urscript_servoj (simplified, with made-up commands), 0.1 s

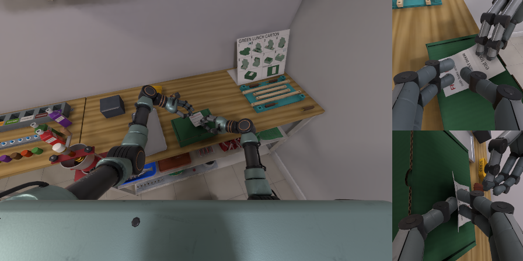R joints 5 -3 90 55 -67 -50, 549 -37 109, 43 78 -45, 52 20 83, 0, tips 0 -7 145, 12 6 147, -12 7 147. L joints 34 -1 58 55 -89 4, 603 31 135, 3 -83 -56, -100 -4 0, 7, tips 0 12 145, 12 -12 146, -12 -11 146. Torso joints 782. Base. Head 0 58. Camera 123 0 729, 52 0 -85, 0 -100 0
right: servoj([0.0903, -0.0522, 1.5782, 0.9565, -1.1780, -0.8655])
right: rq_move(255)
right: set_thumb([0.000, -0.007, 0.145])
right: set_index([0.012, 0.006, 0.147])
right: set_middle([-0.012, 0.007, 0.147])
left: servoj([0.6015, -0.0251, 1.0121, 0.9559, -1.5497, 0.0619])
left: rq_move(241)
left: set_thumb([0.000, 0.012, 0.145])
left: set_index([0.012, -0.012, 0.146])
left: set_middle([-0.012, -0.011, 0.146])
set_torso([0.782])
set_base([0.000, 0.000, 0.0000])
set_head([0.0009, 1.0187])

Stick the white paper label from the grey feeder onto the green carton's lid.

right: servoj([0.0525, -0.0797, 1.6201, 0.9172, -1.1563, -0.8432])
right: set_thumb([0.000, -0.004, 0.144])
right: set_index([0.012, 0.003, 0.146])
right: set_middle([-0.012, 0.005, 0.145])
left: servoj([0.5809, -0.0296, 1.0141, 0.9522, -1.5379, 0.0485])
left: set_middle([-0.012, -0.012, 0.147])
set_base([0.000, 0.000, -0.0002])
set_head([-0.0004, 1.0157])
